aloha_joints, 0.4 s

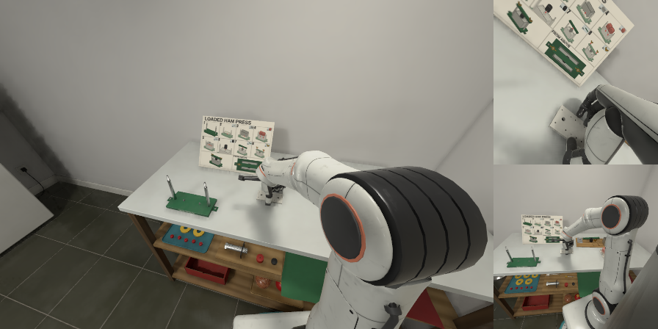R joints -6 5 122 -49 29 47, 610 14 6, -2 -7 -100, 96 -28 0, 31, tips 23 30 159, 23 102 160, 9 62 105, -14 57 94, -30 55 85. Torso joints 403. Base. Camera 28 152 625, 81 -4 -59, -5 -100 0
[-0.113, 0.088, 2.123, -0.854, 0.508, 0.829, 0.23, 0.023, 0.030, 0.159, 0.023, 0.102, 0.160, 0.009, 0.062, 0.105, -0.014, 0.057, 0.094, -0.030, 0.055, 0.085, 0.403, 0.000, 0.000, 0.000]

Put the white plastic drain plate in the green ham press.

[-0.113, 0.080, 2.119, -0.841, 0.520, 0.807, 0.19, 0.022, 0.032, 0.161, 0.023, 0.099, 0.161, 0.009, 0.062, 0.098, -0.014, 0.058, 0.087, -0.029, 0.056, 0.079, 0.402, 0.000, 0.000, 0.000]
